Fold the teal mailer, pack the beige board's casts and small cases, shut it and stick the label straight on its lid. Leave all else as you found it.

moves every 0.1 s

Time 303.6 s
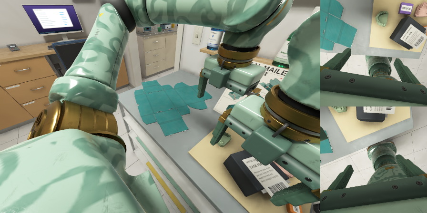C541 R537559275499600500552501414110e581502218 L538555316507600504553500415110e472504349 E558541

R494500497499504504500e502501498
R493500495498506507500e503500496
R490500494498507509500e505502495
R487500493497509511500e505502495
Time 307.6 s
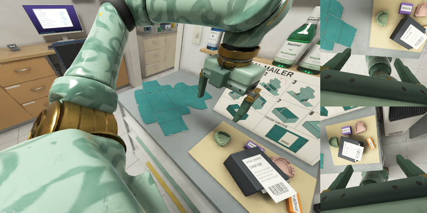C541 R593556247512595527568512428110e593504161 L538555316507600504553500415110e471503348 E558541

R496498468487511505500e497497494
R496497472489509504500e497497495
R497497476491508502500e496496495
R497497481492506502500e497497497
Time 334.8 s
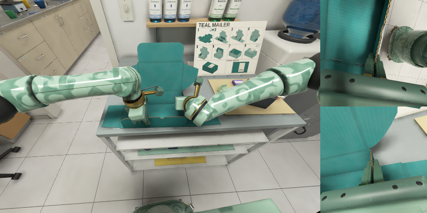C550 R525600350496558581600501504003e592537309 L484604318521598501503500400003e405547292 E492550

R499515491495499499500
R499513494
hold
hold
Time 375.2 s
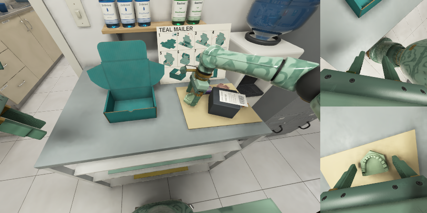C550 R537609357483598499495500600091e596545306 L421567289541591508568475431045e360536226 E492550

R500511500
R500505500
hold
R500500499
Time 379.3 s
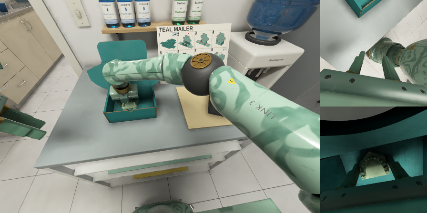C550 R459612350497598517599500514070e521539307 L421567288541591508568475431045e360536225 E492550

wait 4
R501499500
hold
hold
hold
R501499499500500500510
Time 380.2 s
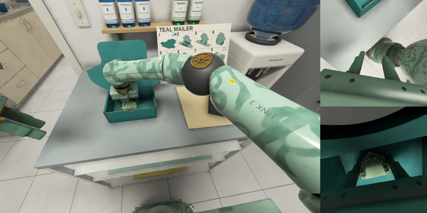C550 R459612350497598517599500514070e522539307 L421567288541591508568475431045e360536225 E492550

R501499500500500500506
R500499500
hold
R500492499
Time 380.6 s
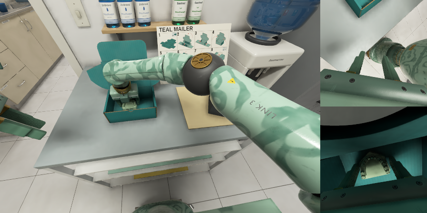C550 R459612350497598517599500514076e522539307 L421567288541591508568475431045e360536226 E492550

R501478499
R501466499
R501460497
R501459496
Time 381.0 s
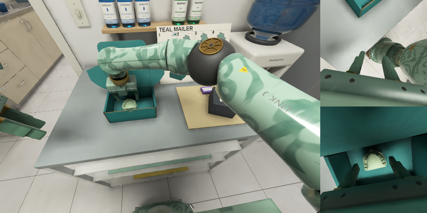C550 R459599349497598517599500514076e524531308 L421567288542591508568475431045e360536226 E492550

R501458495
R515466494e519473503
R541482493498500499500e543473510
R559493493497501499500e558478512
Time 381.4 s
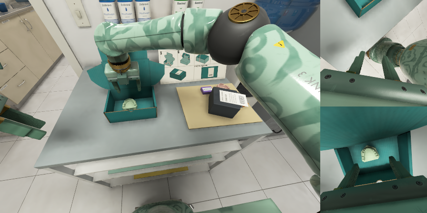C550 R468585347498599517599500515076e535519310 L421567288542591508568475431045e360536226 E492550

R565496492496501500500e562483509
R564496493496500499500
R564497495496500499500
R565499500496501499500
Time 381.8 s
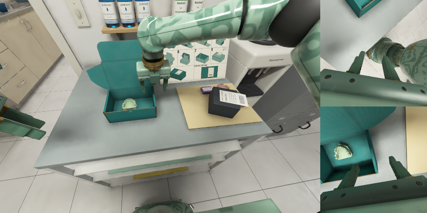C550 R495583344498599512599501514076e562513312 L421567288542591509568475431045e360536225 E492550

R565501506496501499500
R562502513496501499503
R560502520497500499500
R558503527497500499500
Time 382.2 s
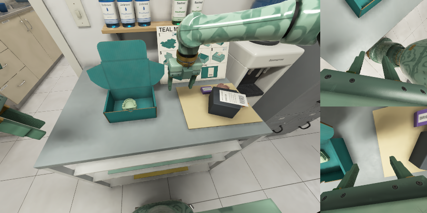C550 R523583349498600508599501513079e584516308 L421567288542591509568475431045e360536225 E492550

R555504531497501499500
R553504532497501499500
R553503533497500498500
R554503533497500499500
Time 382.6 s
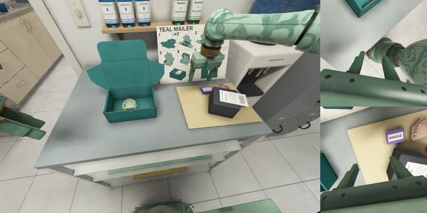C550 R547585363499600503599501513079e592522306 L421567288541591509568475431045e360536225 E492550

R554503534498501499500
R541502526499501499500
R519501511
R504500502500500499500
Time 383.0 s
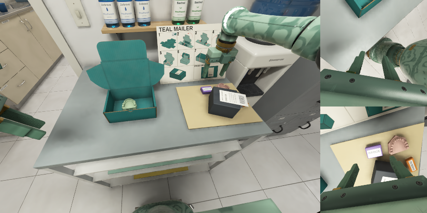C550 R563586374499600500599501512079e591526307 L421567288541591508568475431045e360536225 E492550

hold
hold
R500519499501500500493e501505501
R500538498
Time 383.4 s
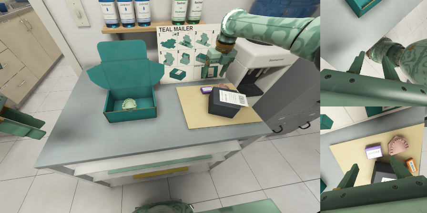C550 R563589374500600500599500512072e591527308 L421567288541591509568475431045e360536226 E492550

R500546499500500500500
R500544500
R500533499
R500520499
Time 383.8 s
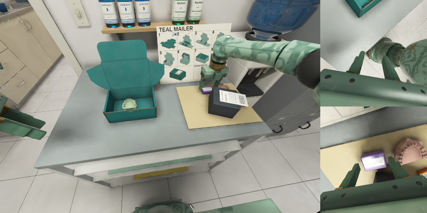C550 R564608374500600500599500512072e590537309 L421567288541591508568475431045e360536225 E492550

R500511499
R500506500
hold
hold
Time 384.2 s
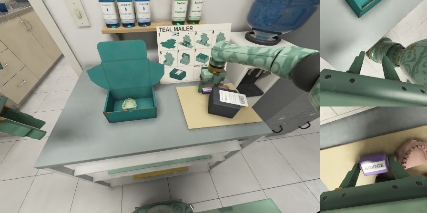C550 R564611374500600500599500512072e590539309 L421567288541591508568475431045e360536225 E492550

R500499499500500500485
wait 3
R500499500500500500496
hold
hold
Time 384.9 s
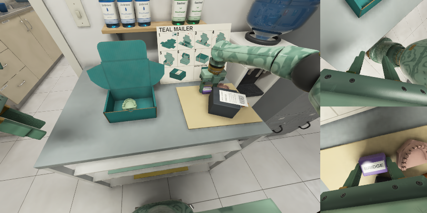C550 R563611374500600500599500512060e590539309 L421567288541591508568475431045e360536225 E492550

hold
R500490499
R500479499
R500469500
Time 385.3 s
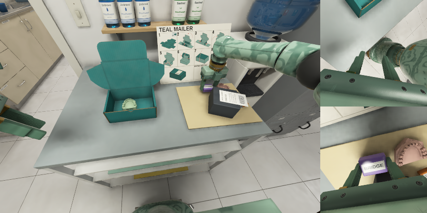C550 R563605374500600500599500512060e591536309 L421567288541591508568475431045e360536226 E492550

R499463502
R499460502e497479499
R496462500e496478499
R480469490
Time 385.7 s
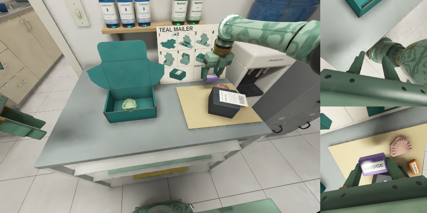C550 R561589374500600500599500512060e590528308 L421567289541591508568475431045e360536226 E492550

R463479478
R453489470
R448496464500499500500
R446500462
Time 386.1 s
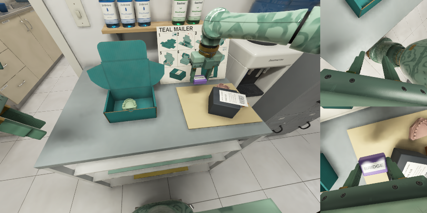C550 R540584360501600501599499513060e589521307 L421567288541591508568475431045e360536226 E492550

R446501462
R445500463e476486505
R444501466
R441501472
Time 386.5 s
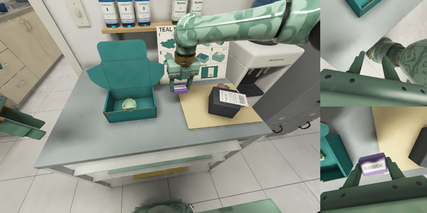C550 R516585345501600500599499513060e578515310 L421567288541591508568475431045e360536226 E492550

R438502478
R437503483500499501500
R436504487
R436504488
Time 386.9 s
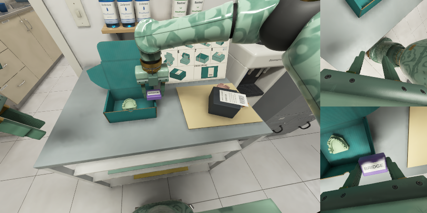C550 R488586338501600500599499514060e556515312 L421567288541591508568475431045e360536226 E492550

R436505489
R436505490
R440508491501499501500
R462522494e465528493
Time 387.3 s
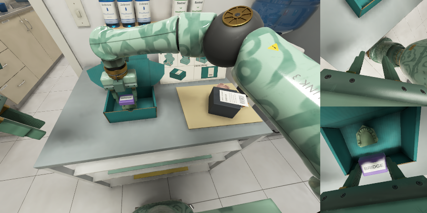C550 R462590334501600500599499514060e529522308 L421567288541591508568475431045e360536226 E492550

R487537498
R500544501
R502543500500500501500
R500532499
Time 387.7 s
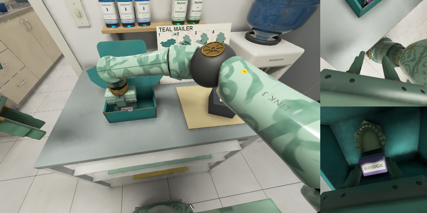C550 R460608334500600500599500514060e526535309 L421567288541591508568475431045e360536225 E492550

R500520500
R501509500
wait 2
R500499500
hold
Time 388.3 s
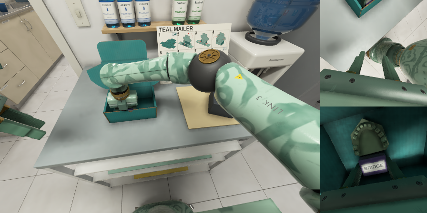C550 R460612334500600500599500514060e525538309 L421567288541591508568475431045e360536225 E492550

R500500500500500500510
R500500499500500500507
R501499499
hold
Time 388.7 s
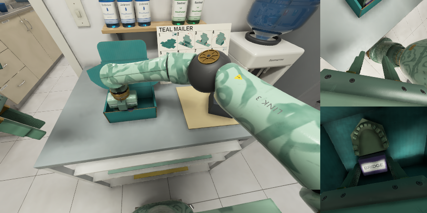C550 R461612334500600500599500514067e525538309 L421567288541591508568475431045e360536226 E492550

R500497500
R500485501
R500472501
R501463501
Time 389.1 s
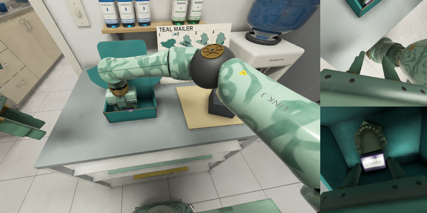C550 R460606335500600500599500514067e526535309 L421567288542591508568475431045e360536225 E492550

R501459500
R500458499e501475497
R504461500e504475497
R526474504500499500500e526479506
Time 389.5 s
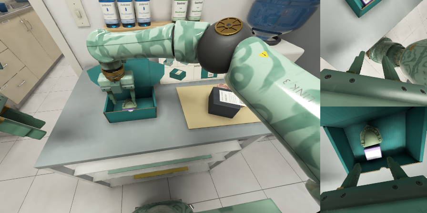C550 R461588335500600500599500514067e528524308 L421567289542591508568475431045e360536226 E492550

R549488508e548484513
R560495509499498500500
R561496509499498499503
R560496509500498499500
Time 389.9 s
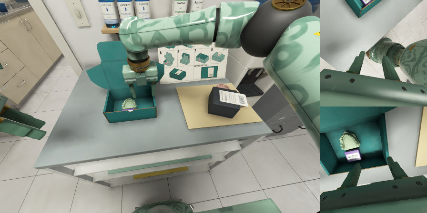C550 R484584338500600500599500517067e551518313 L421567288542591508568475431045e360536225 E492550

R560497511500498499504
R560499513
R559501515499499500500
R558502518499498500500
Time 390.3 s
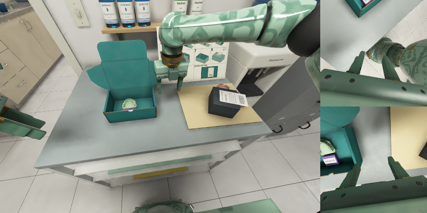C550 R510583344499600500598501519071e574519312 L421567288542591508568475431045e360536225 E492550

R558502521500498499506
R556502524500498499500
R554502525500498499503
R554502526
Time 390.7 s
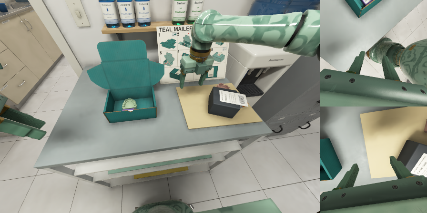C550 R535584354500600500597500522080e590523307 L421567288542591509568475431045e360536225 E492550

R554502526500499499504
R554502525500498500500
R554501525500498500503
R554501526
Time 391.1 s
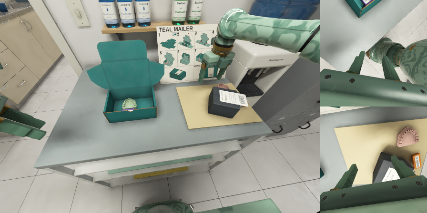C550 R560585366499600499597501525087e597527305 L421567288541591509568475431045e360536225 E492550

R554502526501499499504
R554502526501498499500
R550501524
R529500515
